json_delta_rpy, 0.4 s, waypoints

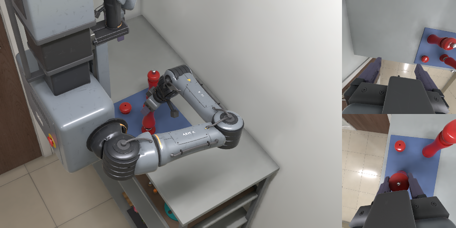R 345 99 157, -15 40 -91, 94 35 -1, 48. L 383 444 279, 0 0 -100, 0 -100 0, 94. Base. Camera -275 -870 1566, 38 50 -78, 84 -54 6

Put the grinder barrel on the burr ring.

{"right": {"position": {"x": 0.1, "y": -0.5, "z": -33.0}, "rotation": {"roll": 0.0, "pitch": -0.1, "yaw": -0.1}, "grip": 0.36}, "left": {"position": {"x": 0.1, "y": 0.0, "z": 0.1}}}
